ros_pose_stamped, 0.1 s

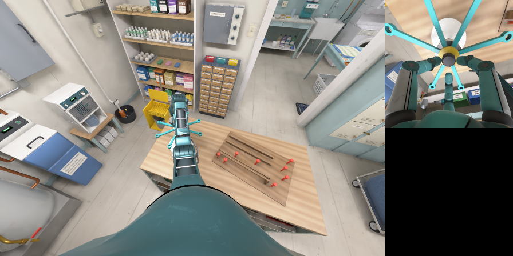R 646 127 1080, 0 0 -100, -91 -42 0, 38, tips 0 -27 153, 24 14 152, -24 14 152. Base. Head 3 52. Camera 105 5 1713, 62 4 -79, 6 -100 0
pose: {position: {x: 0.6456, y: 0.1273, z: 1.0798}, orientation: {x: 0.842, y: -0.539, z: -0.001, w: 0.001}}
gripper: {position: 0.0376}
thumb: {thumb_x: 0.0000, thumb_y: -0.0266, thumb_z: 0.1526}
index: {index_x: 0.0235, index_y: 0.0136, index_z: 0.1522}
middle: {middle_x: -0.0238, middle_y: 0.0138, middle_z: 0.1524}
base: {forward: 0.0000, left: 0.0000, turn_left: 0.000}
head: {pan: 0.059, tilt: 0.905}

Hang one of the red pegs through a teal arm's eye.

pose: {position: {x: 0.6478, y: 0.1085, z: 1.0927}, orientation: {x: 0.833, y: -0.553, z: -0.001, w: 0.001}}
gripper: {position: 0.0274}
thumb: {thumb_x: 0.0000, thumb_y: -0.0196, thumb_z: 0.1506}
index: {index_x: 0.0155, index_y: 0.0086, index_z: 0.1492}
middle: {middle_x: -0.0158, middle_y: 0.0088, middle_z: 0.1494}
head: {pan: 0.058, tilt: 0.905}
